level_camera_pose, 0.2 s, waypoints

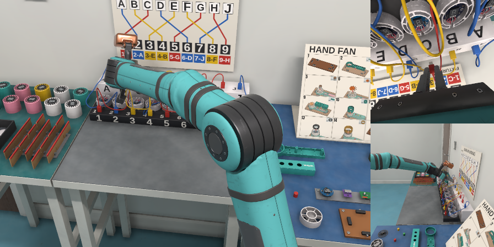R -165 678 1211, 11 50 86, -99 0 13, 13. Base. Camera 1607, 0 59 81, 100 0 0
R459670553511550586401500513013 B500500500

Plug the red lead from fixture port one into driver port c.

R459671554511547587401500513000
